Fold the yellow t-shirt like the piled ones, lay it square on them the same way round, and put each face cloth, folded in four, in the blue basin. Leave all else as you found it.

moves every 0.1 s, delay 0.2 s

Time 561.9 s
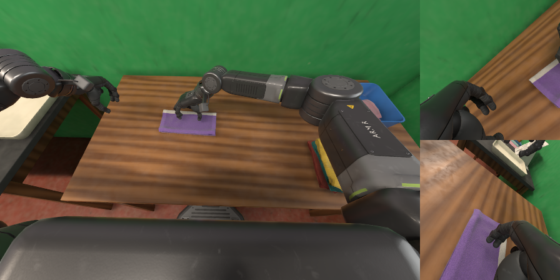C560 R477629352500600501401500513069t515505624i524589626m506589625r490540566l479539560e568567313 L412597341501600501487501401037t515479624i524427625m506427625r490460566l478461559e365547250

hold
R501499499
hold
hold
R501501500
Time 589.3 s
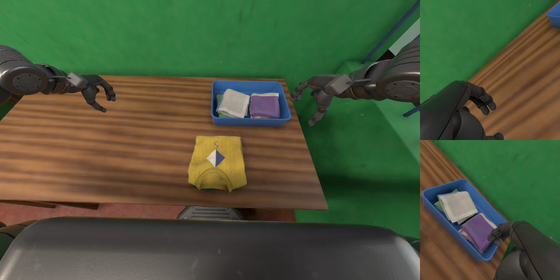C560 R570585325500600500481500598079t515500624i523594625m506594625r490540566l478539560e637546252 L411596340500600500487500401037t515479624i524427625m506427625r490460566l478461559e364547250

Lt500516500i500484500m500484500
Lt500517500i500484500m500484500
hold
Lt500506500
hold
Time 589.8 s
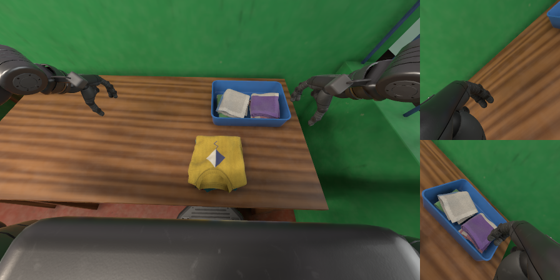C560 R570585325500600500481500598079t515500624i523594625m506594625r490540566l478539560e637546252 L411596340500600500487500401076t515499624i524408626m506408625r490460566l478461559e364547250

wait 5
L499500501
hold
hold
hold
hold
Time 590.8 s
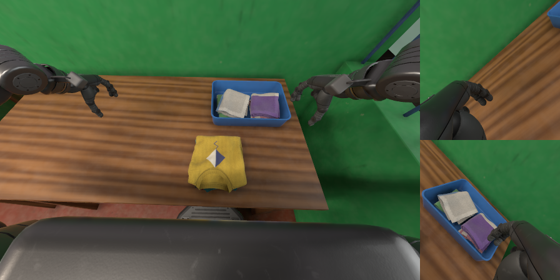C560 R570585325500600500481500598079t515500624i523594625m506594625r490540566l478539560e637546252 L410596341500600500487500401079t515501624i524406626m507406625r490460566l478461559e364547250

hold
hold
hold
hold
hold
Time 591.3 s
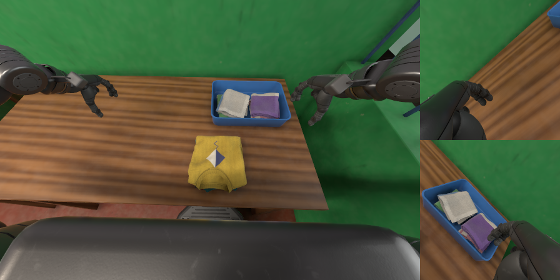C560 R570585325500600500481500598079t515500624i523594625m506594625r490540566l478539560e637546252 L410596341500600500487500401079t515501624i524406626m507406625r490460566l478461559e364547250

hold
hold
hold
hold
hold
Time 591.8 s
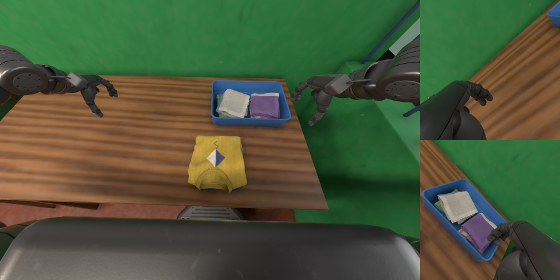C560 R570585325500600500481500598079t515500624i523594625m506594625r490540566l478539560e637546252 L410596341500600500487500401079t515501624i524406626m506406625r490460566l478461559e364547250

done
